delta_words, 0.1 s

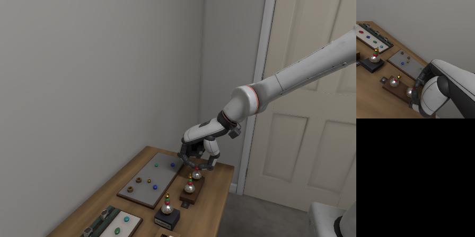R 68 432 583, 0 100 0, -92 0 39, 0, tips 25 51 155, 26 80 157, 9 62 96, -14 59 85, -30 57 77. Camera 497, 0 39 92, 100 -1 0

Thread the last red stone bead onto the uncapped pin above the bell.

R left 1 down 5 tipaway 0t500503499i500497498m500500500r500500500l501500500
